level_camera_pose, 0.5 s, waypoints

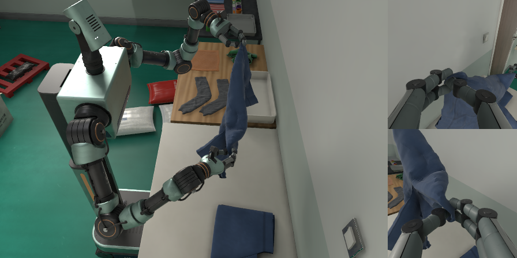R 148 875 668, 69 26 68, 72 -17 -67, 0, tips 0 -8 146, 12 3 147, -12 4 148. L 193 647 1032, 70 30 -65, -71 18 -68, 0, tips 0 -2 144, 12 -7 149, -12 -8 142. Base. Camera 1336, 1 74 67, 100 -1 0
R537719417569526568572483433000t500500500i500500500m500500500 L548662508570530435429518432000t500500500i500500500m500500500 B500500500

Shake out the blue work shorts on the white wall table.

R538702410570532564571477433000t500531480i500476485m500472483 L547664512567533434426524437000t500475481i500532482m500506497
